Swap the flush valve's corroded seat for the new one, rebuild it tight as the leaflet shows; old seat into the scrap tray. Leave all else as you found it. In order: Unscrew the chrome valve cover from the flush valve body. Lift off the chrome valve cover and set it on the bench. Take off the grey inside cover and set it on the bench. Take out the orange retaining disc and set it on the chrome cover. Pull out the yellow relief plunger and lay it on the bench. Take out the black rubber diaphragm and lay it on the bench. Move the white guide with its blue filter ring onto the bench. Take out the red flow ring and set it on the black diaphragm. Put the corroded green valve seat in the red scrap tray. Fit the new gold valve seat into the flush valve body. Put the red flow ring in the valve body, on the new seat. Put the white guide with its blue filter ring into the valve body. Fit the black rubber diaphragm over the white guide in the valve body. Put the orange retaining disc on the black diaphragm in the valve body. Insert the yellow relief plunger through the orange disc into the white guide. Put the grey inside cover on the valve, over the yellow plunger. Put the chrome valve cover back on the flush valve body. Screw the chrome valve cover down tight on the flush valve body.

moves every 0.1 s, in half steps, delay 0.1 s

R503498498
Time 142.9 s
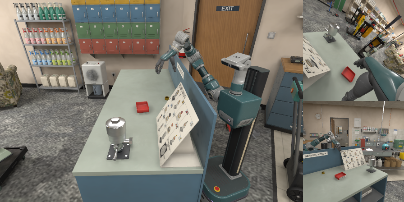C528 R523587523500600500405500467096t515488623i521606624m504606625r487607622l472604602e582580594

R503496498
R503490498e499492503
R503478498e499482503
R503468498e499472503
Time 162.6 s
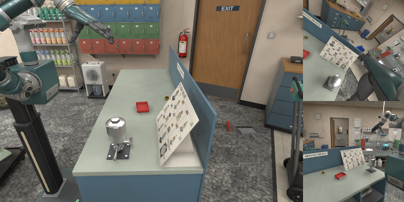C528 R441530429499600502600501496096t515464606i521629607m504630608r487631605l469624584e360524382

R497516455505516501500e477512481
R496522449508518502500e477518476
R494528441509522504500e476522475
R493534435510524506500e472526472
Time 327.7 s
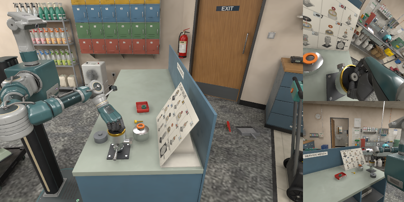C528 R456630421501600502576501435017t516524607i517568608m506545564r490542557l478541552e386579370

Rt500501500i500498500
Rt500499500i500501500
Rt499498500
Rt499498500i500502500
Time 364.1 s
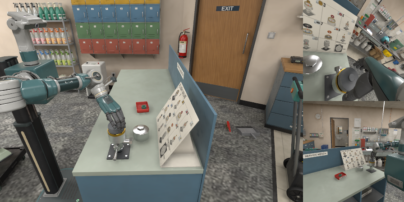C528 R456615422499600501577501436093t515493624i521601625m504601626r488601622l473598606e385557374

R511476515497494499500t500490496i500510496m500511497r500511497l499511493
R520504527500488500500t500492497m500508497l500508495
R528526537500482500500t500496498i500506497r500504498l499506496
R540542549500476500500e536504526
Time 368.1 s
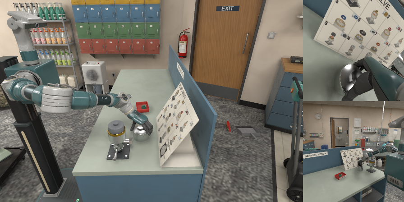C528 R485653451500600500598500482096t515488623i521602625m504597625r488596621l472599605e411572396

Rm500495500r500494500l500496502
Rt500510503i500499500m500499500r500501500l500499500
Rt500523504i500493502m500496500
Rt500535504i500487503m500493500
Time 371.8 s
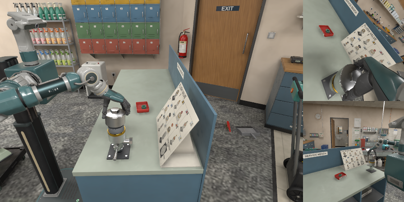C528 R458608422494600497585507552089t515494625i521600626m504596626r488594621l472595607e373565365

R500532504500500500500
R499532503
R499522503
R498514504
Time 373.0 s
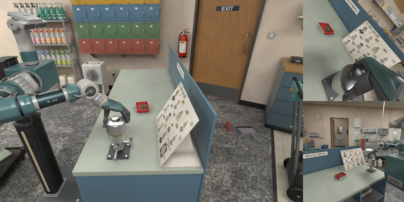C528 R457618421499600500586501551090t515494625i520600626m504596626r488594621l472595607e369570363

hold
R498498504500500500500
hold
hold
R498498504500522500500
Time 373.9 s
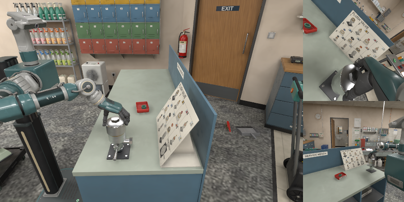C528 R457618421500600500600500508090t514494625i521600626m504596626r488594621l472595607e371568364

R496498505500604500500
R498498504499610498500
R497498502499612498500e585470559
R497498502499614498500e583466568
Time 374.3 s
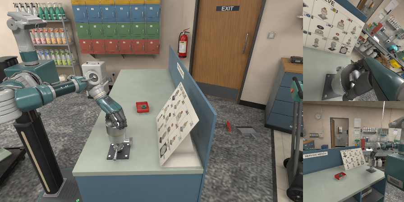C528 R457618421500600501576501435090t515494625i521600626m504597626r488594621l472595607e386563373

R498498504499614498500e577462573
R498500504498612501500e568456578
R498500504498612501500e556448581
R498500504498612501500e548456579
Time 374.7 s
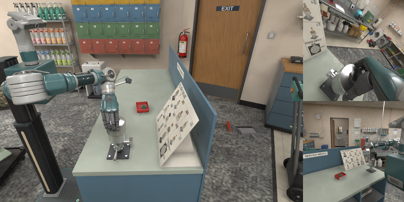C528 R456618422500600501502501400090t515494625i521600626m504597626r488594621l472595607e400553389

R498500504498612501500e538468570
R498500504498600501500e531488554
R498500504498578501500e522500534
R498502504498550501500t500514502i499491502m501493500
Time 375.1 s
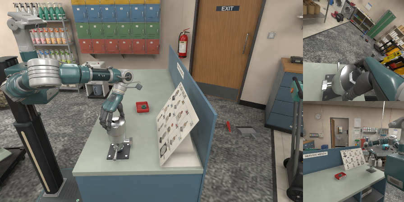C528 R456618422500600501436500423090t515494625i521600626m504597626r488594621l472595607e406549400

R498502504498524501500t499500500i500501500m500500501e507500512
R499500503500508500500t500499500m500501500r500501500l500501500
Rt500499500i500502500m500502500r500502500l500502499
Rt500499500i500501500m500501500r500503500l500503499
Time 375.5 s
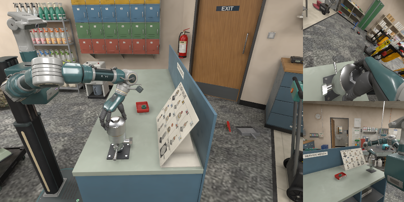C528 R457618422500600501428500430095t515492624i521603625m504599626r488595621l472595607e407549401

Rt500498499i500501499m500502500r500504500l500504498
R497500502498490501500t500491496i500510495m500512497r500512500l500510495
R497500502500468500500i500511493r500515497l500511493
R497498502500440500500i500507496m500508497r500511497
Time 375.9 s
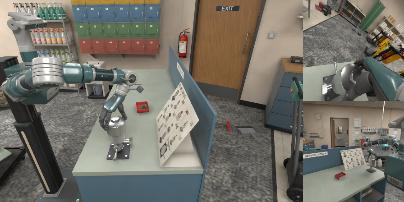C528 R457618422500600500436500423096t515484621i521611621m504609624r488607621l472605602e406548401

R497498502500416500500t501497499i500501500e474482476
R497498502500402500500i500498502l500502499
R497498502500396500500t500499500
R497498502500394500500t499500500e449492444
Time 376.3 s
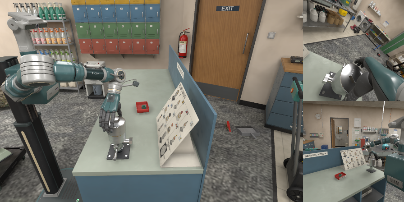C528 R456618422500600500501500400096t516482621i521611621m504611623r488612619l472610599e399545393

R497498502500396500500t499501500e443514429
R498498504500396500500t500501500e439546415
R498500504500396500500e433566412
R498500501500396500500
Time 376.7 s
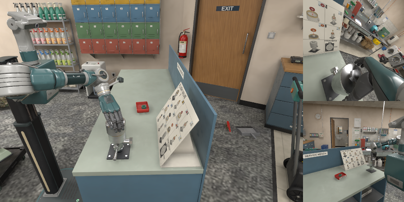C528 R456618422499600500571500430096t515483621i521611621m504611623r488612619l472609599e386552377

R497500502500396500500
R498498504500398500500e425544446
R499498503503404501500
R501500502503410501500
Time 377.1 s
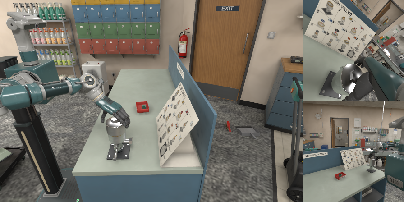C528 R456618422499600499600501498096t515483620i521611621m504611623r488612619l472609599e372562366

R500500500503414501500
R500500500501418502500
R501498502501418502500
R499500503503418501500e517530502
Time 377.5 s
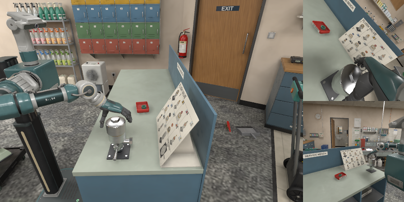C528 R457618421500600499582501558096t515483620i521611621m504611623r488612619l472609599e369567363

R499500503503414501500e532538507
R498500501501408502500
R499498503500402500500
R499498503500398500500
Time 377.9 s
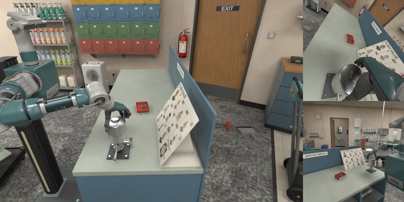C528 R457618421500600500528500596096t515483620i521611621m504611623r488612619l472609599e379572367

R499498503501394502500
R499498503499394503500e586496561
R498500501498394501500e579488565
R498498501498394501500
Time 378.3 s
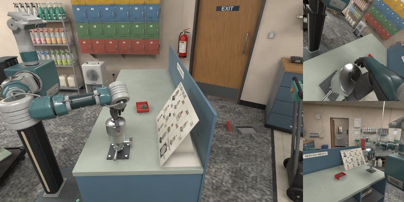C528 R457618422500600501452499588096t515483620i521611621m504611623r488612619l472609599e396571378

R498498501498396501500e565490569
R498500501497402502500
R497498502496408500500e538458559
R496498500497420502500e526438554
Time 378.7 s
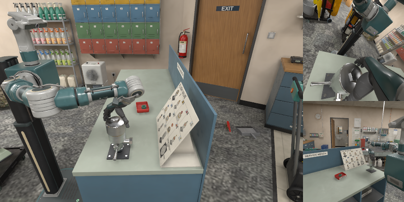C528 R457619422500600501406500533096t515483620i521611621m504611623r488612619l472609599e407567391

R496494500498436501500t500501500l500498501e516444544
R497498499498458501500t500505503i500496503m500495503r500496503l500493505
R499500498497480499500l500494504
Rt500504502i500495503m500495502r500495502e503496505
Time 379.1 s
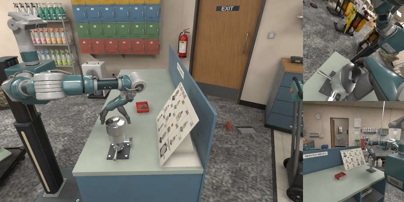C528 R457618422500600500400500500096t515486622i521608623m504608625r488609621l472604602e409560397

Rt500504502i500495502m500494501r500493501l500498501
Rt500504501i500495502m500495500l500497502
R498498504500500500500i500496501m500495500r500495500l500499501
Rt500506501i500501500m500496500r500495500
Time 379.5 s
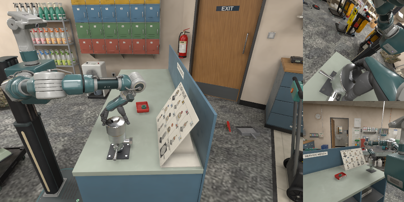C528 R457618422500600500400500500096t515490624i521603625m504601625r488602622l472601604e409559397

R498500504t500506501m500495500r500495500l500498501
Rt500502501i500499500m500501500r500496500l500496502
Rt500512503i499491502m500497500
Rt500525504i499485503m500493500
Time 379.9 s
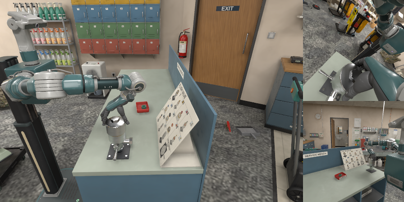C528 R457618422500600500400500500093t516494625i521602625m504601625r488597622l472597606e409559397

R497498502500514500500t500533502i499482503m500489500
R497498502500536500500
R495500503499562498500t500531501i499481502m500489500r500498500l500499500e488506479
R495500503499586498500i499481503
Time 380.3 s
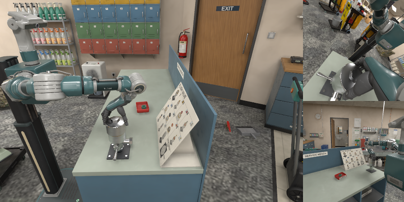C528 R457618422500600500403500524088t515497625i521600625m504599625r488596622l472596607e407560394

R495500503499602498500e461506449
R493500504501606497500
R493500504501606497500
R494500506501606497500
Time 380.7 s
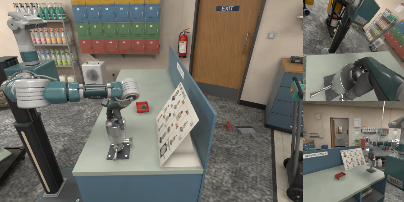C528 R457618421500600500447500585088t514496625i521600626m503598625r488595622l473592608e396561382

R494500506499608498500
R494500506499608498500
R495500507498606497500
R497500506498602497500t503531502m501490501
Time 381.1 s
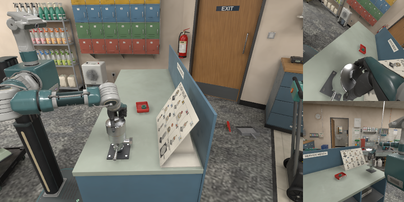C528 R457618421499600500523500597088t513496625i521599626m503598625r488595622l473592608e379563369

R497500506499596498500
R497500506499588498500
R497500506497582499500
R497500506497578499500t504531501i499484502e483500494
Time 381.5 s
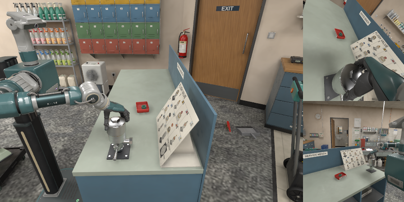C528 R457618421500600501578500563088t513496625i521600626m504599625r488595622l473592608e368562364

R499500505497576499500e495512496
R499500505497578499500e509518499
R500498507498586501500e526518506
R501498506500592500500e544510516
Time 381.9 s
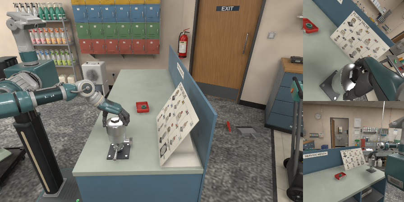C528 R456618421500600500600500509088t514497625i521600625m503599625r488595622l473592608e370566364

R500498504499598498500t504530501i499483502m500489500r500495500
R502498503498604501500
R502498503498606501500r500498500e583468556
R502498503500608500500i500483503r500503500e580456567
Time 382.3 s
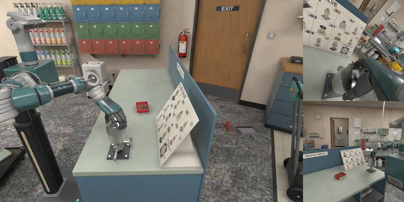C528 R456619422500600501579501439087t515496625i520599625m503598625r487593621l473592608e385562372

R502498503500608500500
R501498502498606501500m501490501r500500501e570480570
R501498502498606501500r500495500e559466574
R500498500498606501500e547456574
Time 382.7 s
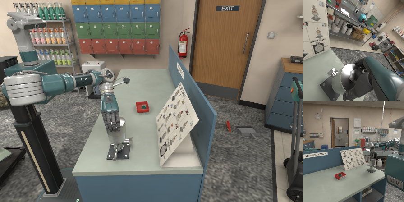C528 R456619422500600500512500401088t515497625i521600626m503599626r487594622l473593608e399554387

R500498500500608500500e540466569
R500500500500606500500m501489500r500502500e533482557
R498498501500588500500e525490543
R497498499500566500500t501525502i499485502m501491500
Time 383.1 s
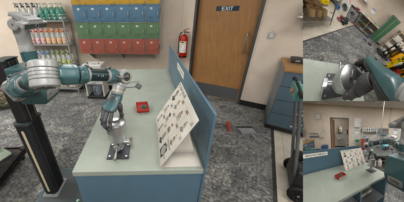C528 R457619422500600500442500418087t516497625i521600626m503598626r487594622l473593608e406549400

R497498499500540500500t500510501i500494501m500496500r500499500l500501500
R497498499500518500500t500499500i500501500m499500500
Rm500501500r500500499
R497498502t501499500i500501500m500502500r500502500l500502499
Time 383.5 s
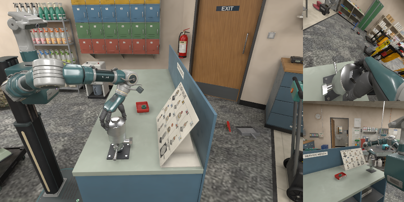C528 R457618422499600500428500430092t515493624i521602625m503599626r487594621l473593608e407550401

Rt501500500i500502499m500503500r500503500
Rt501498500i500504499m500505500r500505500l500504498
R498500501500484500500t501490496i500510496m501510497r500512499l500511495e497492502
R498500501500460500500t501488495i500507497m501509497r500513498l500513493
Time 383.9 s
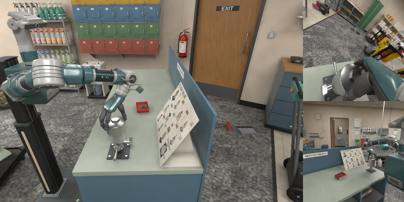C528 R457619422499600500432500427096t515489623i521608624m503605625r487601621l473599605e407549401

R498498504500432500500t500493496i500505497r500511498l499510494
R498496504502410499500t499499499
R497498502500398500500i500506497l499502498e464482461
R498498501500396500500
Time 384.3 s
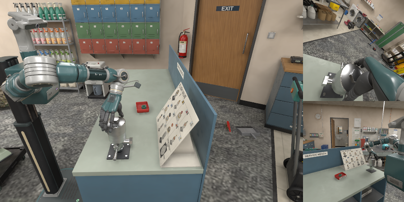C528 R457619422500600500487500401096t515483621i521608623m504611623r487612619l472606601e401546395

R498498504500396500500
R498498504500394500500e443526425
R498500504500394500500e436552412
R497500502500396500500
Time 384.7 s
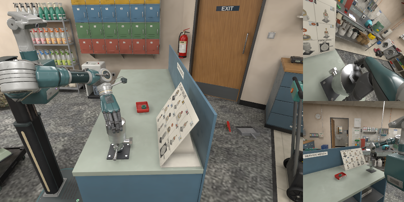C528 R457618422499600500561500421096t515483620i521609623m504611623r487612619l472607601e389550380

R497498502500396500500
R498498504500396500500
R497500502501400502500
R498500501503406501500
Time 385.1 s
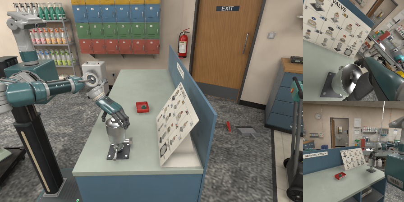C528 R456619422499600499599501486096t515483620i521609623m504611623r487612619l472607601e374561367

R500498500503412501500
R498500501503416501500e473520485
R498500501503418501500
R498498501503418501500e505528497
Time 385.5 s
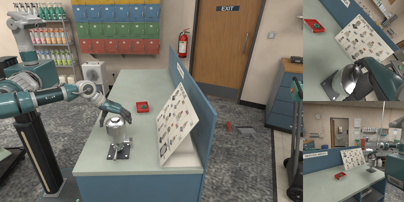C528 R456618422500600499587501549096t515483620i521609623m504611623r487612619l472607601e368565363

R499498503501418502500e522542501
R498500501500414500500
R498500501500406500500l499504498
R499498503501400502500
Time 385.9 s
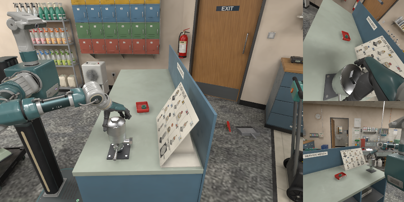C528 R457619421500600499541501591096t515483620i521609623m504611623r487612619l472608600e376571365

R498498504501396502500l500502499
R499500503500394500500
R498500501498394501500l501499501e583498560
R497498502499394503500e580490567
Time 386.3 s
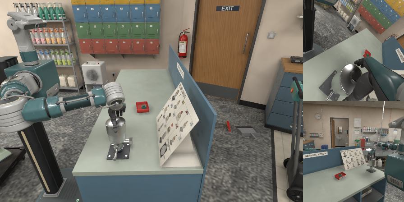C528 R457619422501600501465500594096t515483620i521609623m504611623r487612619l472609599e392572376

R498498501498394501500e572486569
R498498501498394501500
R498498501497394502500e553472569
R498500501497402502500e540446565
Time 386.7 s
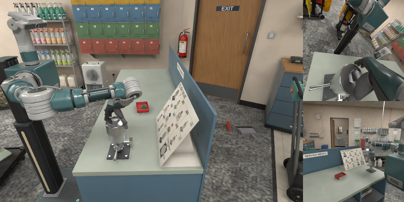C528 R456619422500600502409499541096t515483620i521609623m504611623r487612619l472609599e405569389

R498496501496422500500e523440552
R497496499496448500500t500504503i500492503m500495503r501494502l500493505e513460534
R497498499497474499500
Rt500505503m500495502r500495502
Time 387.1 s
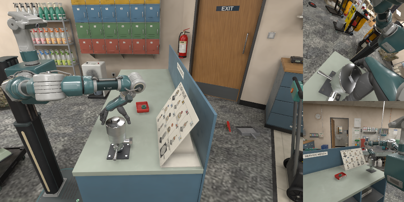C528 R456618422500600500400500500096t515485622i521603625m504608625r488607621l472604603e408560396

R498500501500498500500t500505502i500497500m500494500r500496501
Rt500505502i500501500r500494500
Rt500506502m500495500r500495500
Rt500505501m500495500r500495500l500503498
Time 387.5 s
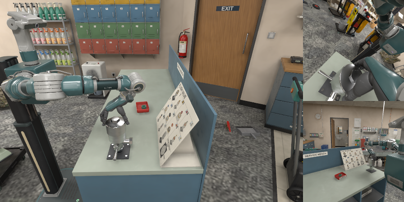C528 R456618422500600501400500499096t515491624i521603625m504601625r488601622l472602603e408560396

Rt500499500m500495500r500495500
Rm500495500r500495500l500503498
Rt500505501i500498500m500499500r500498500l500503498
Rt500518503i500492502m500496500l500502499
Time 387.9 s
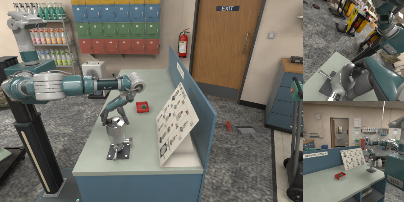C528 R456619422500600501400500499094t515491624i521603625m504598625r488596622l472606601e408560396

R499498503499508498500t501530503i500486503m500492500
R499500503499528498500t501534502i500484503m500490500l500499501
R497500502500554500500i499482503m500489500l500497502e491504484
R497502502500580500500r500499500l500497502
